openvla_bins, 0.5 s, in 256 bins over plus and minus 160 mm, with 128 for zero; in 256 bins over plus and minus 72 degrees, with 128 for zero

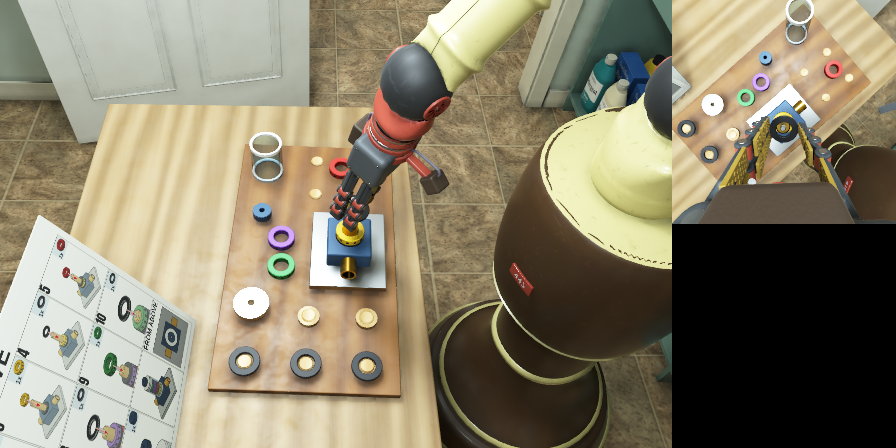R 32 -31 915, -21 45 87, 64 -60 47, 44. Camera 864, 4 -60 -80

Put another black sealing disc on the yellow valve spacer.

123 130 136 114 141 118 69
